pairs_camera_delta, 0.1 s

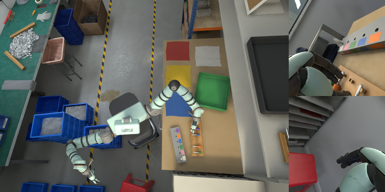R -376 620 1321, 13 36 92, 47 80 -38, 81, tips 13 -10 103, 18 89 104, 3 90 105. L 421 297 1460, 21 64 74, 41 -74 53, 25, tips 13 -21 105, 17 -58 105, 4 -58 105. Base. Camera 1592, -13 -36 -92

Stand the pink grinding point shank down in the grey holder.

R: position x=+0 y=+0 z=+0 rotation rx=+0.1 ry=+0.0 rz=+0.0 | L: position x=+12 y=-16 z=+9 rotation rx=+4.1 ry=-5.9 rz=-3.2 grip=-1 thumb thumb_x=+0 thumb_y=+0 thumb_z=+0 index index_x=+0 index_y=+0 index_z=+0 middle middle_x=+0 middle_y=+0 middle_z=+0
